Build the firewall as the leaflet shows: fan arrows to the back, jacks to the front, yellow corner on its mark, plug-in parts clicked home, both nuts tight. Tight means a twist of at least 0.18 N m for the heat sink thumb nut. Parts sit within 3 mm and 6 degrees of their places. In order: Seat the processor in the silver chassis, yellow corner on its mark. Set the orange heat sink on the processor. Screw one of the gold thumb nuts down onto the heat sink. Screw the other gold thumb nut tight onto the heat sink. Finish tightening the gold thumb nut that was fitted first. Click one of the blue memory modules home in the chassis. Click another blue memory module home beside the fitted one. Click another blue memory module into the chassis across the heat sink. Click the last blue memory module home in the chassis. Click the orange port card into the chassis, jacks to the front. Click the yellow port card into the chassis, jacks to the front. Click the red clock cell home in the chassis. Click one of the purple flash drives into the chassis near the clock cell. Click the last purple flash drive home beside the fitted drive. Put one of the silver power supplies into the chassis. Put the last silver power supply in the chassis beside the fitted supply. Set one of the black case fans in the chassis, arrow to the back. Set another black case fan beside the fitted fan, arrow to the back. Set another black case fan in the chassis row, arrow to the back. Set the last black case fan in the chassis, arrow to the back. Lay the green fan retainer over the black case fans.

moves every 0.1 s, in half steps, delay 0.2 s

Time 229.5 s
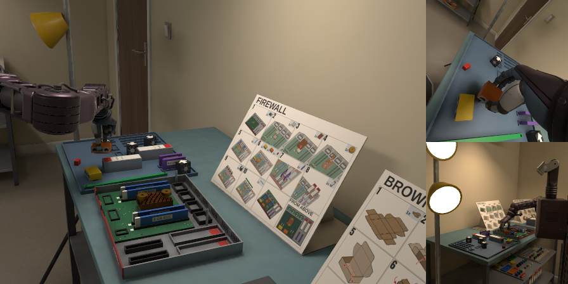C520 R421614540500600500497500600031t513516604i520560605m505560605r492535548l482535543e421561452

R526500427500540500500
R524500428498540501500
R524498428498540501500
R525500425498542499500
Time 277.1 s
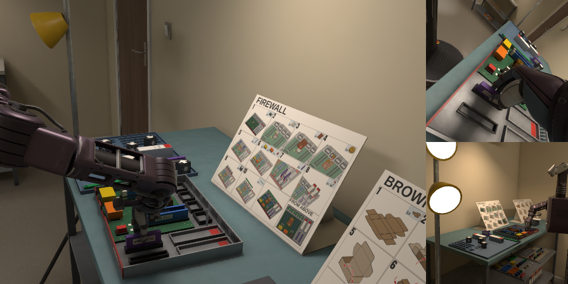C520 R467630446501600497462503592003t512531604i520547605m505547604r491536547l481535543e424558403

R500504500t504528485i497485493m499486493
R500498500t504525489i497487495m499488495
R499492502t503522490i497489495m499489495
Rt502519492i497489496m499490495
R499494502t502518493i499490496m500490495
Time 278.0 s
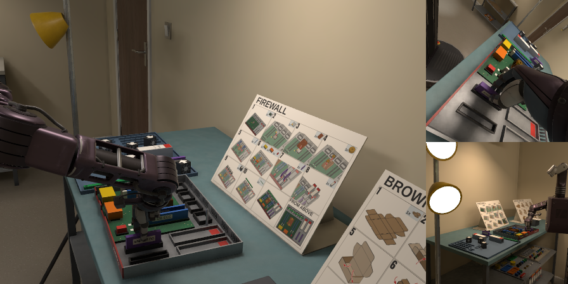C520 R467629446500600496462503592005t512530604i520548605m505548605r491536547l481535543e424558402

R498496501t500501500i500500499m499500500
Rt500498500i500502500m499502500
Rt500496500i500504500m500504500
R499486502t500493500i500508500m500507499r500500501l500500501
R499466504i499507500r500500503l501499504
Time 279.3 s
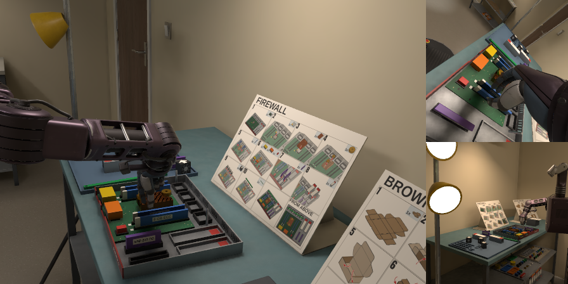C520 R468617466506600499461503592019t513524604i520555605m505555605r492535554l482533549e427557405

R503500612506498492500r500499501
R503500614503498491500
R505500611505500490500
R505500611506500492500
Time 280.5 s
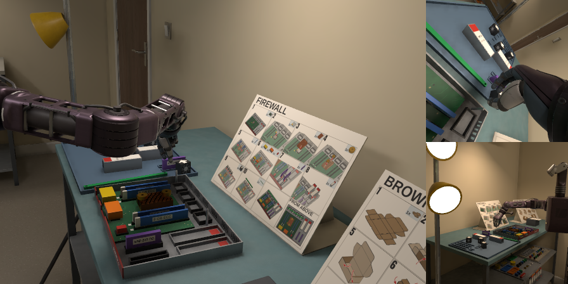C520 R473617534522597509458501591019t513524604i520555605m505555605r492533556l482533550e454570445

R503516585504500493500
R501524558504498493500
R499522532
R499514511
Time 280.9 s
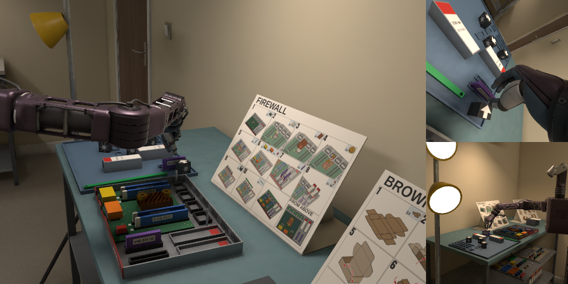C520 R474620554527596512457501590019t513524604i520555605m505555605r492533556l482533550e457572464

hold
R496502499
R496500499
hold
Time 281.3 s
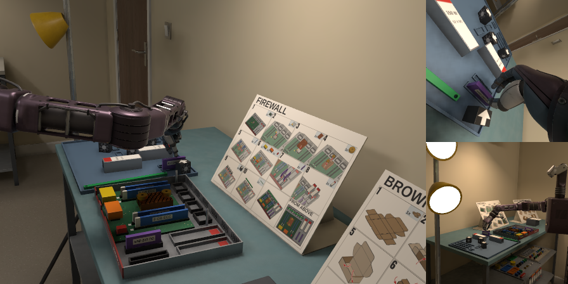C520 R475623556528595513457500590019t513524604i520555605m505555605r492533556l482533550e457574468

hold
hold
hold
R497498497
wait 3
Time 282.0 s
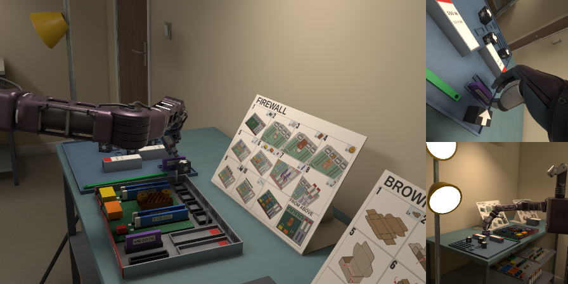C520 R475623556528595513457500590019t513524604i520555605m505555605r492533556l482533550e457574467

R496506501
R496514501
R498520501
R498520501502498499500
R498516501
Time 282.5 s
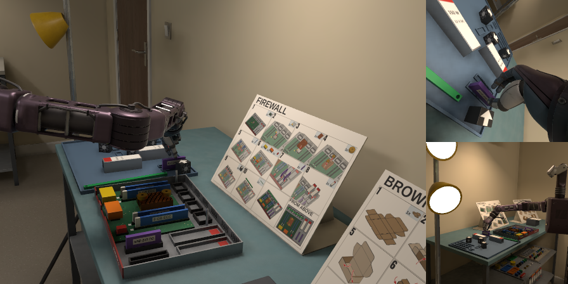C520 R474625556528595513457500590019t513524604i520555605m505555605r492533556l482533550e457575467

R496510499500500500500
R498504499
hold
R498500501t500504500i500495500m500495500
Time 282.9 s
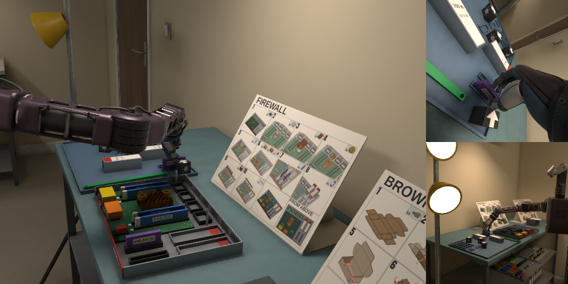C520 R474628556528595514456500590019t513524604i520555605m505555605r492533556l482533550e456577467

hold
Rt500504500i500495500m500495500
Rt500504500i500494500m500495500
Rt500504500i500494500m500495500
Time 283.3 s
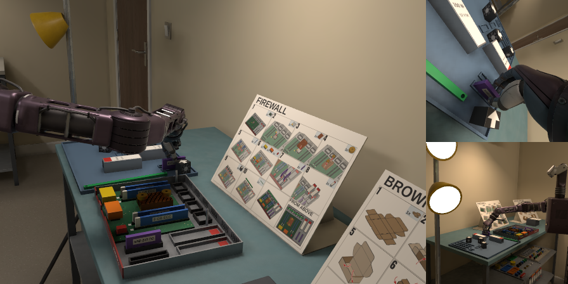C520 R474629556528595513456500590013t513526604i520552606m505552605r492533556l482533550e456577468

Rt500502500i500494500m500495500
Rt500503499i500498499m500499499
Rt501510497i499496498m500497498r500501498
Rt502516495i498494497m500495497r500500497l501500498
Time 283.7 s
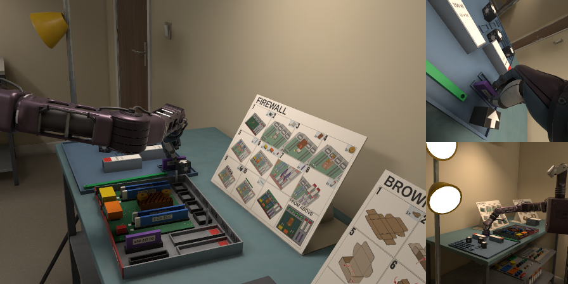C520 R474629556528595513456500590008t513527605i520547606m505547606r492533556l482533550e456577468

Rt502516494i498492497m500494497
Ri498491497m500493497r500500498
Rt501515495r500500498l500500498
Rr500500498
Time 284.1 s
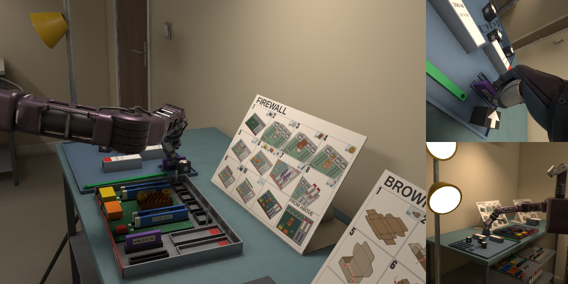C520 R474629556528595513456500590006t513529604i520548606m505548605r492534553l482533548e456577468

Rr500500498l500500498
hold
Rr500500498l501501498
R498484499
R498458499
R497436497r500501498l500500498
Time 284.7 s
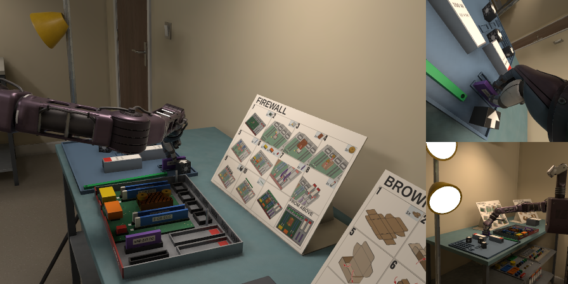C520 R474629556528595513456500590005t513529604i520547606m506547605r492534550l482533545e456577468

R496434495
R497442478
R497454451
R496468420500502500500e495480422
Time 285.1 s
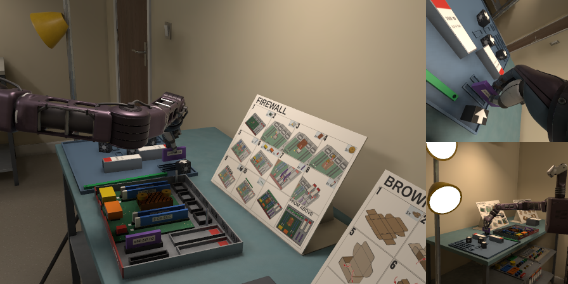C520 R474618555528595513456500590005t513529604i520547606m506548606r492534548l482534543e457573466

R496478397t502515494m499492496r500501499l500501500e487476397
R495488387
R494496383
R495498382500502500500
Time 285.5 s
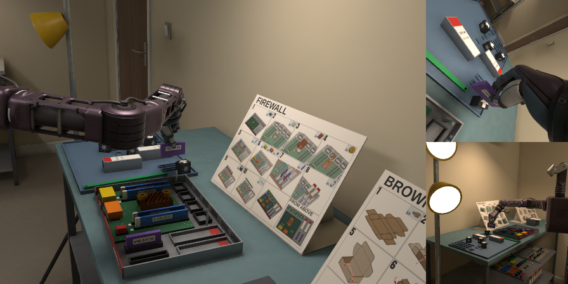C520 R474611541528595513457500590005t513529604i520547606m506547606r492535548l482534543e456568452

R495500382
R495498382
R495500382499502502500
R497500382
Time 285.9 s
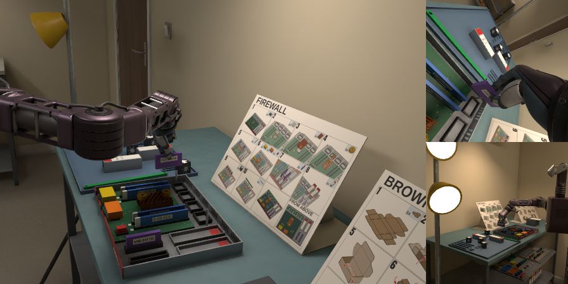C520 R473611517529595514458500591005t513530604i520547606m506547605r492535547l482535543e448565430

R498500384
R498498384
R496500384e430488436
R495500382498502501500e431492444
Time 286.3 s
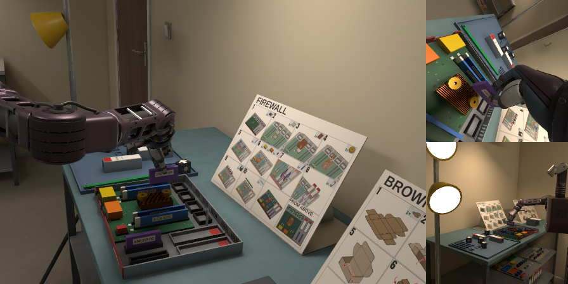C520 R473611493528595513459500591005t513530604i520547606m506547605r492535547l482535543e436560413

R497500386
R499500385498502501500
R499502385500502500500
R497506388
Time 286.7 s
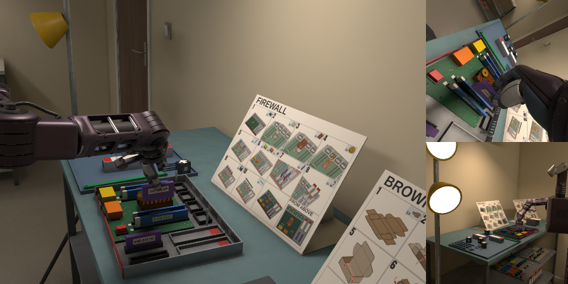C520 R472611468528595513460500592005t513530604i520547606m506547605r492535547l482535543e422558401

R498512390
R499522408498502501500
R499532435
R500542465
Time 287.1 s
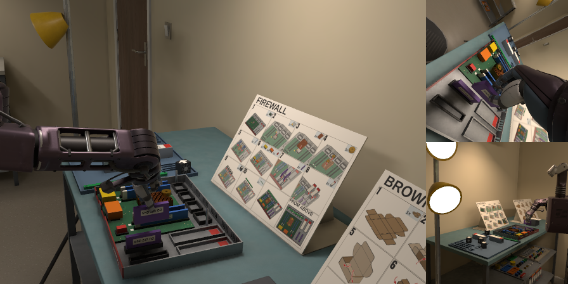C520 R471612445529595513461499592005t513530604i520547606m506547605r492535547l482535543e410558395

R500548487
R500540500
R499524504
R499510502
